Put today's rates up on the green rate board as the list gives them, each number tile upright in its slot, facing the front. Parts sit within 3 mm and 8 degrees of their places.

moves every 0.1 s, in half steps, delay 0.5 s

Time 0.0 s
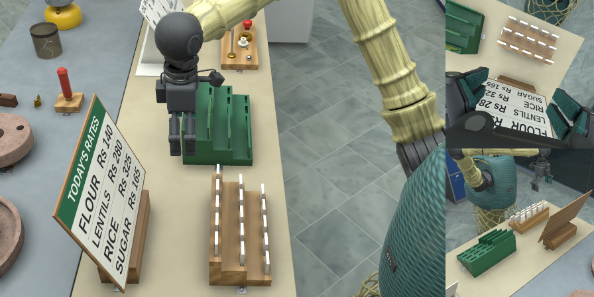C543 R481669442500600500504500400112e569608525

hold
B500500494
B500500480
B500500463
R502498505 B500500450
B500500443
B500500443
B500500452
B500500466
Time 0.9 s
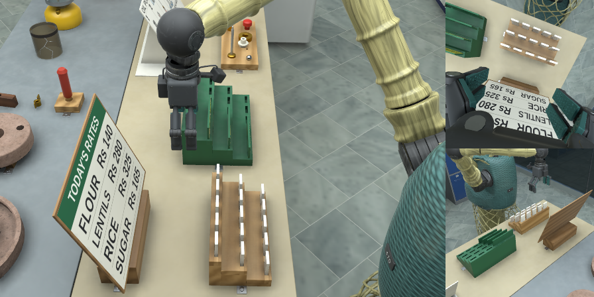C543 R483670452500600500498500400112e575608530

B500500484
R498500494
hold
hold
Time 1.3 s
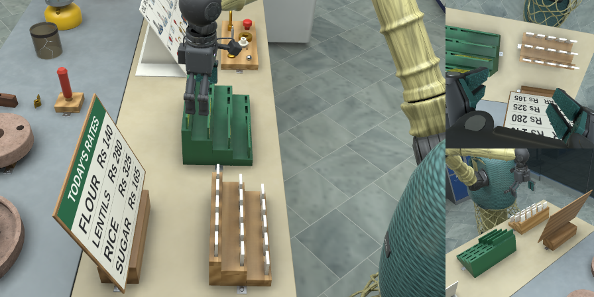C543 R493669482499600500481499402112e596608541

hold
hold
hold
hold
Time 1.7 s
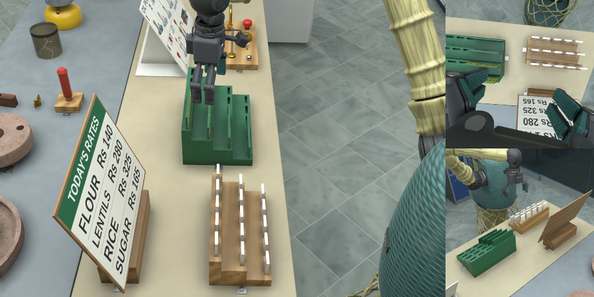C543 R494669483500600500479500402112e599608542

hold
R501510489500482500460
R505522476500462500460
R506534465500444500460e475524517
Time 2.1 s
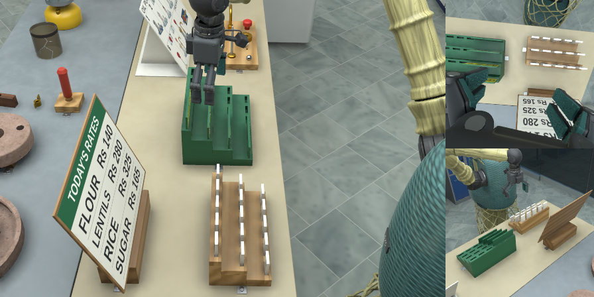C543 R494669483500600500479500402112e599608542

R507542457500430500460e467532520
R509552450500424500460e464534515
R510560444498424501474e460534513
R512564443498424501500e456534511
R511566446500424500500e455536510
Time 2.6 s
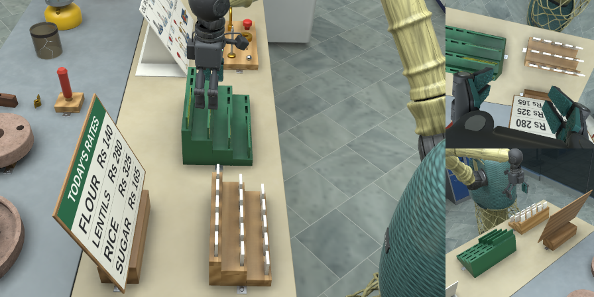C543 R495673480500600500499500400078e596611544

R509568450500424500500e453542508
R507568454498424501500e453544508
R506566462498426501500e457544510
R507562470498428501500e460544510
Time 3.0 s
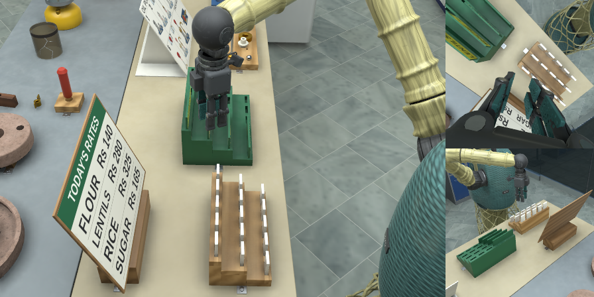C543 R497685468499600500554500416030e587618547

R505552481500442500500e470538510
R503542490500460500500e479530509
R501528494498480501500
R500518497
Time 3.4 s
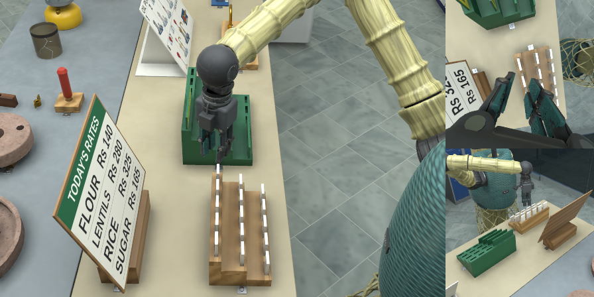C543 R499700458499600500592501461030e577627548

hold
hold
R500500500
hold
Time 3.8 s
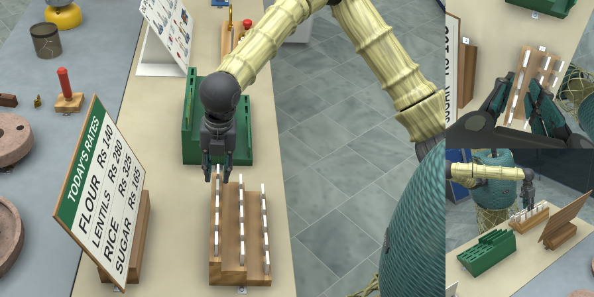C543 R499711454498600499600502500030e571634549

R502504499502500499494
R502526499500500497500
R502548499502500496488
R501546502e483518501
R500530500
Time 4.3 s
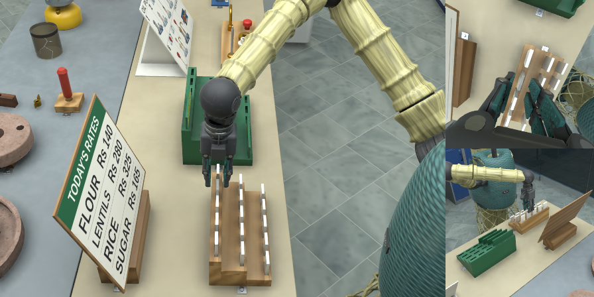C543 R500713454498600499600502500030e571634550

R502514499
hold
hold
R500498500500500500482
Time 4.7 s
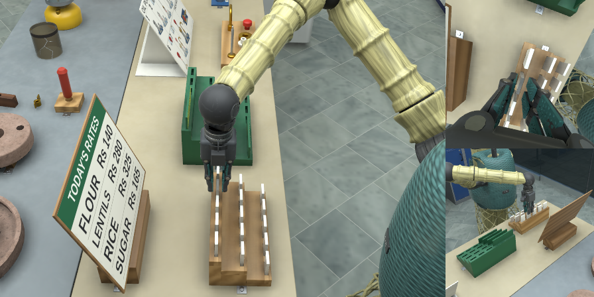C543 R500720454501600500600499500017e568637549

hold
R500500500
hold
R500496500
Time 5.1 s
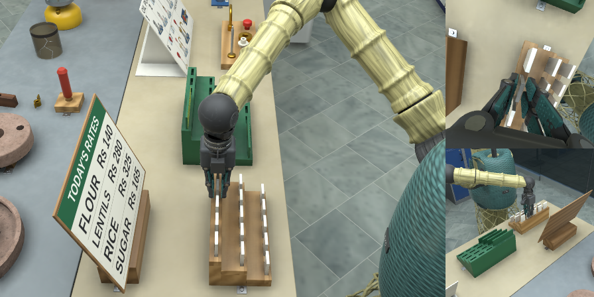C543 R500723454500600500600500500017e568637549

R500482500
R500462500
R500442500
R501426504e520480500
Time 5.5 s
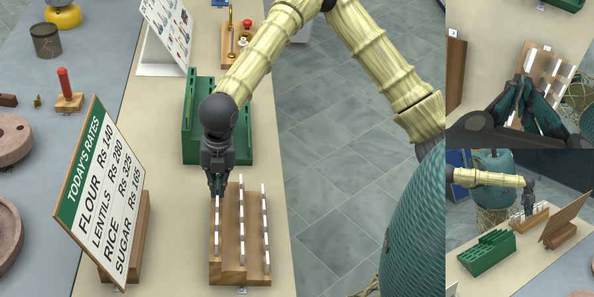C543 R500722454500600500600500500006e568637549

R497414520e527484509
R490416540e532486516
R484436565e535498529
R480460586e535512539
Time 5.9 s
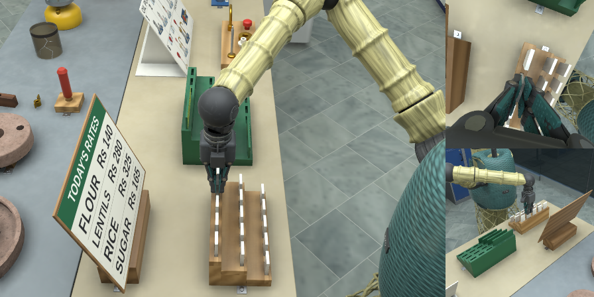C543 R500715454500600500600500500006e570634549

R477478598e536518543
R477484601e533522543
R478486600e530522540
R478486600e530520535
